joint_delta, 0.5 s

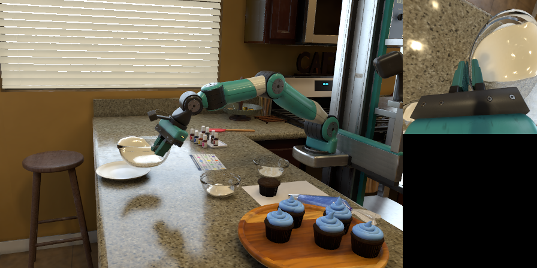R joints -14 53 53 17 41 -32, 927 13 136, 55 -8 -83, 42 -84 36, 11. Torso joints 678. Camera 1127 1115 473, -29 -93 -24, -96 29 3

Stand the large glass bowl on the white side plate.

R614605355350515385489
